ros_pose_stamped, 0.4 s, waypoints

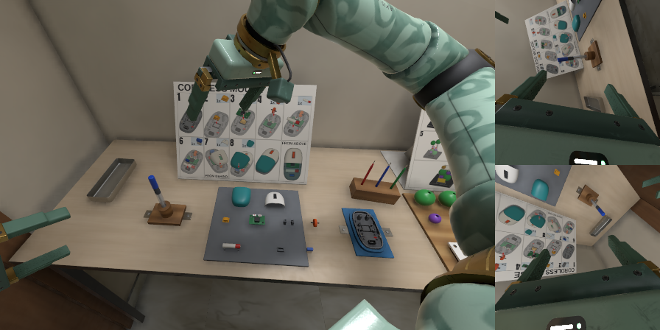R 499 -178 1124, 44 29 -85, -21 95 21, 110. L 500 158 959, 36 -85 -38, 10 44 -89, 110. Base. Head -30 43. Camera 163 -41 1317, 63 -36 -68, -50 -87 0
right_pose: {position: {x: 0.4992, y: -0.1779, z: 1.1243}, orientation: {x: -0.077, y: 0.959, z: 0.130, w: 0.241}}
right_gripper: {position: 0.1100}
left_pose: {position: {x: 0.4997, y: 0.1578, z: 0.9593}, orientation: {x: -0.053, y: 0.829, z: -0.526, w: 0.182}}
left_gripper: {position: 0.1100}
base: {forward: 0.0000, left: 0.0000, turn_left: 0.000}
head: {pan: -0.519, tilt: 0.754}

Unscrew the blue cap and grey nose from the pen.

right_pose: {position: {x: 0.4993, y: -0.1780, z: 1.1238}, orientation: {x: -0.077, y: 0.959, z: 0.130, w: 0.240}}
left_pose: {position: {x: 0.5033, y: 0.0980, z: 0.9827}, orientation: {x: 0.337, y: 0.771, z: -0.412, w: 0.349}}
head: {pan: -0.517, tilt: 0.754}
